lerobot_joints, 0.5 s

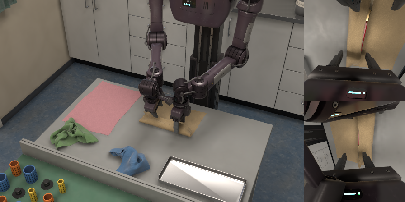R joints 15 -8 -20 73 18 -115 -86, 419 -64 911, -43 0 -90, 90 0 -43, 50. L joints 8 -2 -18 81 -46 -89 -27, 439 52 874, 0 0 -100, -100 1 0, 70. Torso joints 900. Base. Camera 1699 501 2069, -71 -33 -62, -41 91 -1
{"right_j1.pos": 15.3, "right_j2.pos": -8.0, "right_j3.pos": -20.4, "right_j4.pos": 73.1, "right_j5.pos": 18.2, "right_j6.pos": -115.1, "right_j7.pos": -85.7, "right_grip.pos": 45, "left_j1.pos": 8.2, "left_j2.pos": -2.3, "left_j3.pos": -17.9, "left_j4.pos": 81.0, "left_j5.pos": -46.1, "left_j6.pos": -89.4, "left_j7.pos": -26.6, "left_grip.pos": 64, "t1.pos": 900.1, "forward.pos": 0.0, "left.pos": 0.0, "turn_left.pos": 0.0}

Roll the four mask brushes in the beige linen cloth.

{"right_j1.pos": 15.2, "right_j2.pos": -8.0, "right_j3.pos": -20.4, "right_j4.pos": 73.2, "right_j5.pos": 18.2, "right_j6.pos": -115.1, "right_j7.pos": -85.7, "right_grip.pos": 45, "left_j1.pos": 9.3, "left_j2.pos": -0.6, "left_j3.pos": -20.1, "left_j4.pos": 78.3, "left_j5.pos": -44.4, "left_j6.pos": -86.1, "left_j7.pos": -25.9, "left_grip.pos": 64, "t1.pos": 900.1, "forward.pos": 0.1, "left.pos": 0.1, "turn_left.pos": 0.0}
